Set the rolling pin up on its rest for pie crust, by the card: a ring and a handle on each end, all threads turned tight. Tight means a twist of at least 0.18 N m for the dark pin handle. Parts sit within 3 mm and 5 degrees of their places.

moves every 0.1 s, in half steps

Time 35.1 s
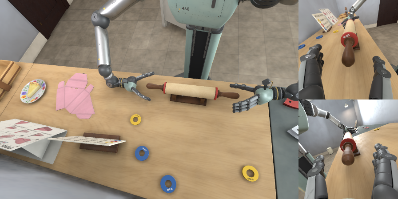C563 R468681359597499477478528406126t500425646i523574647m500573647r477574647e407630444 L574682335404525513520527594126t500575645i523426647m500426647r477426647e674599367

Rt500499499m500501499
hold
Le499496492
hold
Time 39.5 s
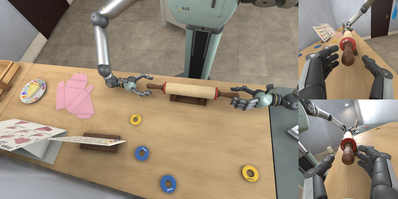C563 R467681359597500478479528406057t500456645i523531647m500530647r477531647e407629443 L574682335403504523524527593058t500544645i523469647m500469647r477469646e671611365

Rt500509500i500495500m500496500r500495500 Lt500490500i500505500m500505500r500505500
R500498503497500500500t500510500i500497500r500497500 Lt500490500
R500498503465500509500t500511500i500497500m500498500 L500498503522498494500t500489500m500503500e503508510
R500500503425500518500t500503499i500497499m500497499r500498499 L500498503550498488500t500497499i500503499m500503499r500502500
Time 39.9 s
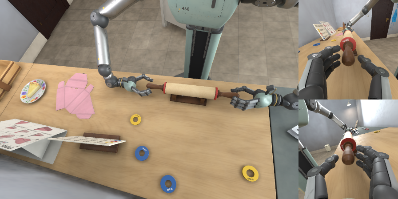C563 R467681359597500478478509403044t500467645i523528647m500528647r477528647e406628444 L574682335403504523523514596043t500533645i523472647m500472647r477472646e672611365

R500498503402500522500t500501500i500499500m500499500r500499500 L500498503562498485500t500499500i500501500m500501500r500501500
R500498503399500523500t500503500 L500498500562498485500t500497500
R500498503398500524500t500503499m500499500 L500498503565496485500t500496500i500501500m500501500r500501500
R502500501398500524500t500507498i500497499m500497499r500497499 L500498503565496485500t500499500i500499500m500501500r500499500
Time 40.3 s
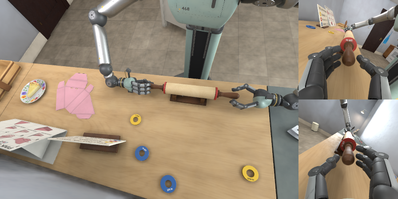C563 R467681359597500477483436425040t500469645i523527647m500527647r477527646e405626443 L574682335403504523520465592040t500531645i523473647m500473647r477473646e672614368

R502500501396500526500t500502500i500499500m500501500r500500501 L500498503565498485500t500498500i500499500m500499500
R499498502398500524500i500501500r500501500 L502498501565498485500i500499500m500499500r500499500
R499498502398498524500t500500501 L500498503565498485500e500534526
R500498503400498524500i500499500m500499500r500499500 L500498503565496485500i500501500m500501500r500501500e499550537
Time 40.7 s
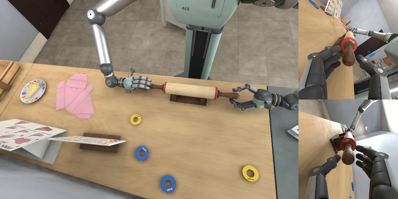C563 R467681359597501477499400492039t500471645i523527646m500528647r477527646e404623442 L574682335403503524513424564039t500529645i523472647m500472647r477473646e673619372

R502498501404500522500t500504500i500496500m500495500r500495500 L500498503562496485500t500495500i500505500m500505500r500504500e494556534
R500498503410500521500t500505500 L500498503557498486500t500495500r500505500e483574538
R500500503429500516500t500505500i500496500m500495500r500495500 L499498502543500490500t500495500i500505500m500505500r500505500e474580533
R499498502465500509500t500505500i500496500m500495500r500495500 L500498503521500496500t500499500i500505500m500505500r500505500
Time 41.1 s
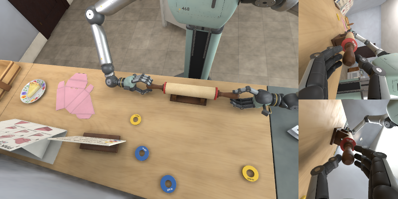C563 R467681359597500477511411545031t500475645i523523646m500523647r477523646e404621440 L574682335403503523505406534031t500526645i523477647m500477647r477477646e670633380

R502500501490500503500t500505500i500496500m500496500r500496500 L500498503i500505500m500505500r500505500
Rt500502500i500501500m500499500r500500499 Lt500496499i500501500m500501500r500500499
R500498503t500505498i500499499m500497498r500499499 Lt500491497i500501499m500502499r500501499
Rt500509497i500497499m500494498r500497499 Lt500488496i500502498m500504498r500502499
hold
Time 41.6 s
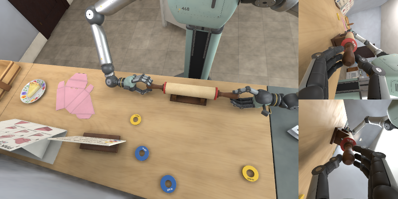C563 R467681359597500477512414549027t500478645i523520646m500522647r477519646e404621440 L574681335403503523504405531028t500524644i523481646m500478647r477480646e669635381

Rt500510497i500496499m500492498r500496499 Lt500490497i500503499m500506498r500503499
Rm500491498 Lm500507498
R500500500521500496500m500490498 L500500503479502504500e494510501
R500500500562500485500i500498500r500498500 L500500503438504515500r500501500
